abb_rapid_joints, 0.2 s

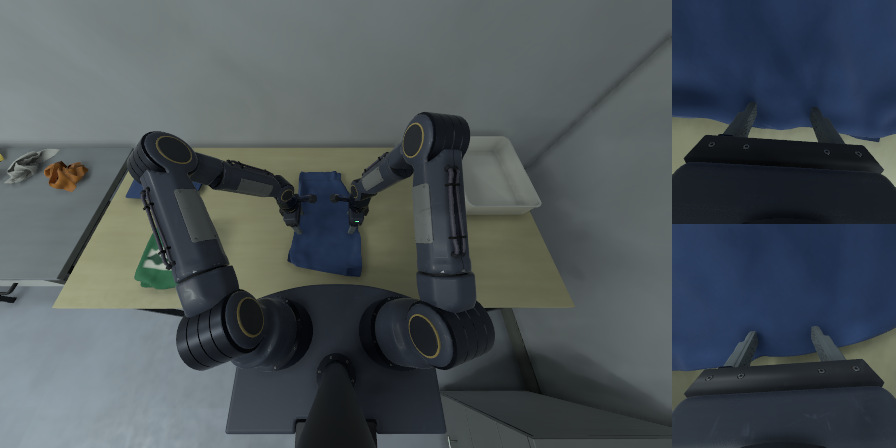R joints -13 67 -6 94 -16 22 -64, 471 -59 19, 0 14 -99, 100 0 0, 77. L joints 17 63 19 98 -61 33 -42, 469 144 19, 0 -14 -99, -100 0 0, 77. Torso joints 579. Base. Head 0 62. Camera 39 1 813, 47 0 -88, 0 -100 0
T_ROB_R: MoveAbsJ [-13.3,66.5,-6.5,94.4,-16.1,22.2,-64.3], vmax, fine, tool0;
T_ROB_R: g_MoveTo 77.5;
T_ROB_L: MoveAbsJ [17.2,63.4,19.2,98.1,-61.3,33.4,-42.4], vmax, fine, tool0;
T_ROB_L: g_MoveTo 77.4;
Set_torso [578.5];
Set_base [0.0,0.0,0.0];
Set_head [-0.1,61.9];

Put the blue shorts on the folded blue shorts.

T_ROB_R: MoveAbsJ [-13.2,66.7,-6.5,94.3,-16.1,22.0,-64.4], vmax, fine, tool0;
T_ROB_L: MoveAbsJ [17.1,63.7,19.1,97.9,-61.3,33.3,-42.4], vmax, fine, tool0;
Set_base [-0.1,0.0,0.0];
